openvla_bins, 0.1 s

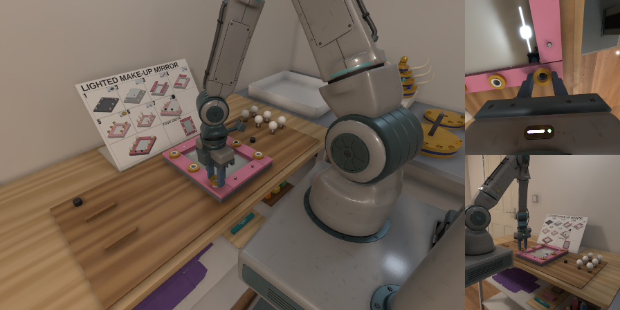R -48 68 706, 0 81 59, 66 45 -61, 37. Base. Camera 534, 0 -81 -59

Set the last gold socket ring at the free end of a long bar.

128 129 129 128 140 137 62 128 128 128
